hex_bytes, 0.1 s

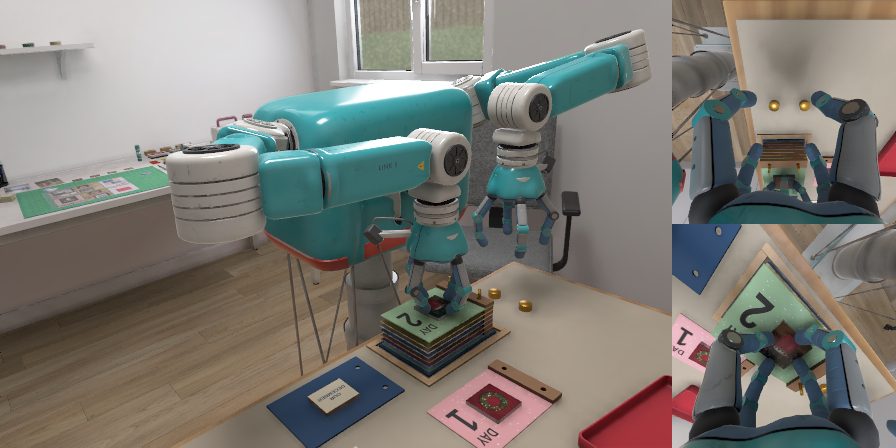R 119 372 636, 0 100 0, 79 0 62, 34, tips 0 -24 121, 25 0 122, 0 24 122, -25 0 122. L 265 335 751, 1 100 -1, 99 -1 -13, 79, tips 0 46 124, 46 0 123, 0 -46 123, -47 0 124. Base. Camera 1308, -3 36 93, 100 8 0

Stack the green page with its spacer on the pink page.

8038037FB800800800D928008008007F38007F98007ED7FA80D8007F98008008008008008005EC800800800800800800800800800800800800800800800
